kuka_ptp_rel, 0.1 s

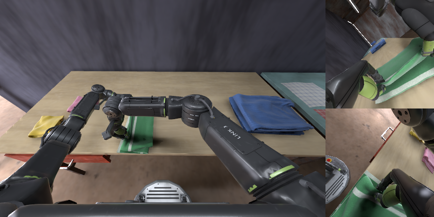R joints 77 -17 -94 68 79 -73 -3, 361 196 836, 0 -42 -91, 2 91 -42, 1, tips 15 33 124, 21 48 125, 4 50 124, -13 47 122, -28 49 110. L joints 51 29 -36 49 106 -88 -90, 547 183 835, -1 -42 -91, 3 91 -42, 0, tips 16 -31 123, 21 -47 124, 6 -46 125, -13 -47 122, -28 -49 109. Torso joints 394. Base. Head 0 49. Camera 102 3 1360, 66 0 -75, 0 -100 0

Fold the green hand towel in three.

R: PTP_REL {A1 -0.12, A2 -0.41, A3 0.10, A4 -0.59, A5 -0.05, A6 0.18, A7 -0.20}
R: GRIP(0.0)
L: PTP_REL {A1 0.08, A2 0.08, A3 0.06, A4 -0.37, A5 0.02, A6 -0.24, A7 -0.30}
L: GRIP(0.0)
